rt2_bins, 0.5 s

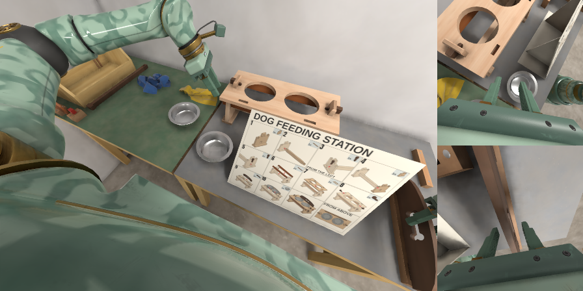R 417 -514 73, -27 0 -96, 0 -100 0, 49. L 504 220 263, 14 -45 -88, -94 -33 2, 38. Base. Camera 124 30 573, 48 23 -84, 43 -90 0

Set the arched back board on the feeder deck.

0 126 128 121 128 128 128 142 128 128 128 128 128 128 167 128 128 128
